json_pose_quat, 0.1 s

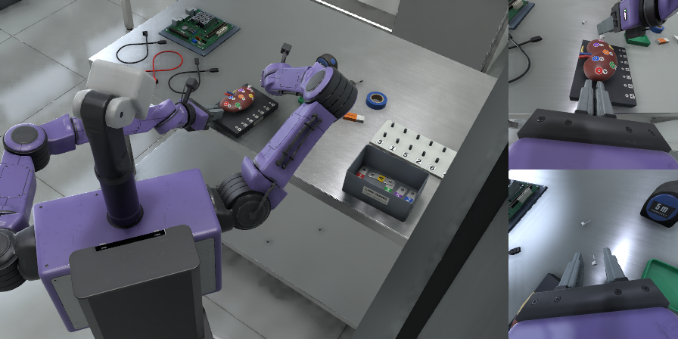R 588 -523 837, 71 -28 -64, -37 -93 0, 38. L 499 -306 840, 41 -77 -50, -88 -47 0, 8. Camera -596 -8 1913, 61 -24 -76, -32 -95 4
{"right": {"position": [0.588, -0.523, 0.837], "rotation": [0.079, 0.891, -0.168, 0.414], "gripper": 0.038}, "left": {"position": [0.499, -0.306, 0.840], "rotation": [0.259, 0.740, -0.446, 0.431], "gripper": 0.008}}

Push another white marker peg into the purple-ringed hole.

{"right": {"position": [0.589, -0.524, 0.836]}, "left": {"position": [0.499, -0.306, 0.837], "rotation": [0.257, 0.742, -0.447, 0.428], "gripper": 0.009}}
